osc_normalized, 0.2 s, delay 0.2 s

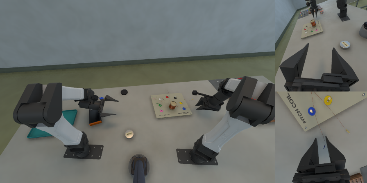R 352 -387 40, 12 15 -98, 99 -12 10, 28. L 265 146 129, 6 -94 -33, -90 9 -42, 75. Camera -81 3 645, 68 3 -73, 4 -100 0

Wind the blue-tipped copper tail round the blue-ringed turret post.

[0.022, 0.047, -0.033, 0.037, 0.007, -0.004, 0.27, 0.000, 0.000, 0.000, 0.000, 0.000, 0.000, -1.00]
